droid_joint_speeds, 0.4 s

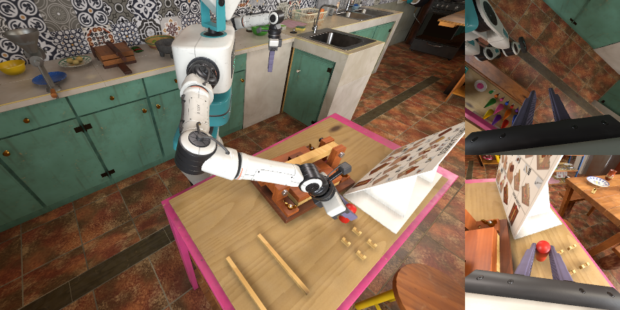R joints 56 85 -75 94 -94 27 -1, 558 -490 61, 70 12 -70, 17 -98 0, 34. L joints 86 85 -71 122 98 -103 35, 339 389 176, 0 0 -100, 4 100 0, 34. Torso joints 386. Base. Camera 200 -920 678, -4 73 -68, 100 7 1

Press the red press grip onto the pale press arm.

[0.11, 0.12, 0.13, 0.11, 0.09, 0.25, 0.01, 0.81, 0.00, 0.00, 0.00, 0.00, 0.00, 0.00, 0.00, 0.74, 0.000, 0.000, 0.000, 0.000]
